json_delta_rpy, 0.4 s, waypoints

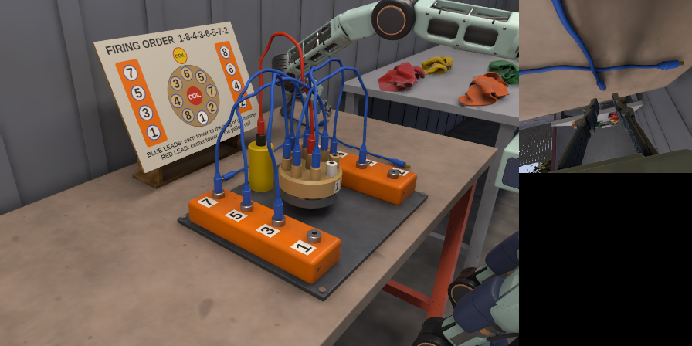R 695 -165 858, 2 -79 -61, 100 3 -1, 32. Base. Camera -32 1007 1311, 58 -68 -45, -76 -65 0

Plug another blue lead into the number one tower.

{"arm": {"position": {"x": -0.3, "y": -1.4, "z": -35.1}, "rotation": {"roll": 4.0, "pitch": -0.2, "yaw": 1.3}}, "base": {"forward": 0.0, "left": 0.2, "turn_left": 0.0}}
